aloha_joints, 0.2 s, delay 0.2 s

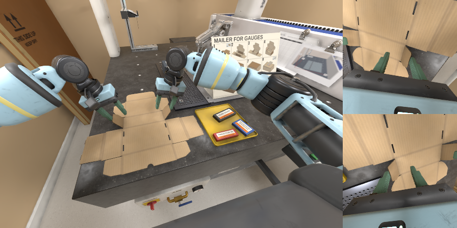R joints 115 26 -77 81 93 -87 54, 586 -86 58, 0 27 -96, -1 96 27, 56. L joints 116 31 -77 84 94 -87 54, 582 117 60, 1 -27 -96, -2 96 -27, 55. Torso joints 360. Base. Head -14 46. Camera 206 -20 400, 68 -17 -72, -25 -97 0
[2.017, 0.535, -1.348, 1.467, 1.639, -1.514, 0.945, 0.50, 2.011, 0.447, -1.337, 1.406, 1.620, -1.524, 0.937, 0.51, 0.360, 0.000, 0.000, 0.000, -0.251, 0.799]

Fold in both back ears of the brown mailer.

[1.934, 0.538, -1.289, 1.469, 1.679, -1.389, 0.918, 0.27, 1.937, 0.451, -1.296, 1.411, 1.666, -1.388, 0.903, 0.27, 0.359, 0.000, 0.000, 0.000, -0.254, 0.797]
